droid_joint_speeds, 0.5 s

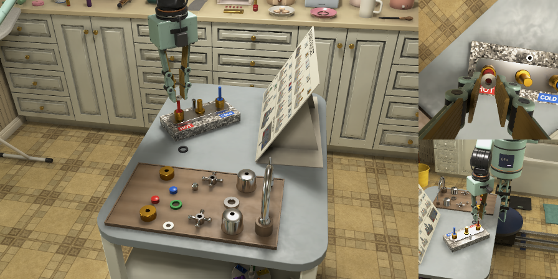R joints 5 59 73 0 48 -47, 984 -80 139, 0 0 -100, 68 -74 0, 24. Torso joints 290. Base. Camera -140 -466 765, 80 21 -56, 23 -97 -3

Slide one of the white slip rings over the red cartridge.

[0.00, 0.03, 0.00, 0.00, -0.03, 0.00, 1.00, 0.000, 0.000, 0.000, 0.000]
